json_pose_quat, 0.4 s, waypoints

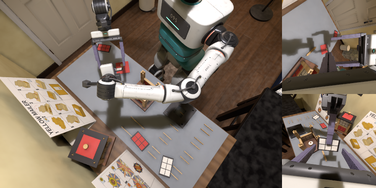R 507 -24 233, 31 62 -72, 89 -45 -1, 113. L 522 13 235, -30 -61 -73, -29 -67 68, 3. Base. Camera 601 396 894, -18 -29 -94, -83 56 -1
{"right": {"position": [0.507, -0.024, 0.233], "rotation": [0.198, -0.792, -0.484, -0.315], "gripper": 0.113}, "left": {"position": [0.522, 0.013, 0.235], "rotation": [0.353, 0.910, -0.194, -0.092], "gripper": 0.003}, "base": [0.000, 0.000, 0.000]}

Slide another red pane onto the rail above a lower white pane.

{"right": {"position": [0.483, -0.150, 0.187], "rotation": [0.133, -0.859, -0.457, -0.187]}, "left": {"position": [0.486, 0.055, 0.258], "rotation": [0.182, 0.978, -0.058, -0.078], "gripper": 0.000}}
